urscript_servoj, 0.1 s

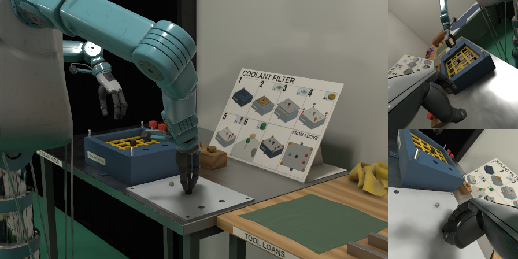R joints 51 68 -96 109 27 -22 42, 370 -280 36, 0 0 -100, 82 57 0, 24, tips 16 29 123, 24 68 124, 6 69 124. L joints 42 50 -50 92 90 -65 -57, 439 228 123, 0 0 -100, -16 99 0, 50, tips 15 -14 124, 22 -79 125, 4 -79 125. Torso joints 418. Base. Camera -445 -1349 511, 60 76 -24, 79 -62 0
servoj([0.8961, 1.1925, -1.6694, 1.9021, 0.4668, -0.3854, 0.7316]) # right
rq_move(191) # right
set_thumb([0.016, 0.029, 0.123]) # right
set_index([0.024, 0.068, 0.124]) # right
set_middle([0.006, 0.069, 0.124]) # right
servoj([0.7338, 0.8696, -0.8798, 1.5996, 1.5724, -1.1306, -0.9932]) # left
rq_move(123) # left
set_thumb([0.015, -0.014, 0.124]) # left
set_index([0.022, -0.079, 0.125]) # left
set_middle([0.004, -0.079, 0.125]) # left
set_torso([0.418])
set_base([0.000, 0.000, 0.0000])

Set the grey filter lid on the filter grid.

servoj([0.8997, 1.1941, -1.6697, 1.9053, 0.4703, -0.3871, 0.7296]) # right
rq_move(233) # right
set_thumb([0.018, 0.056, 0.113]) # right
set_index([0.022, 0.055, 0.121]) # right
set_middle([0.006, 0.056, 0.120]) # right
servoj([0.7338, 0.8693, -0.8797, 1.5984, 1.5728, -1.1307, -0.9941]) # left
rq_move(122) # left
set_thumb([0.015, -0.015, 0.124]) # left
set_middle([0.004, -0.079, 0.126]) # left
set_base([0.000, 0.000, 0.0001])
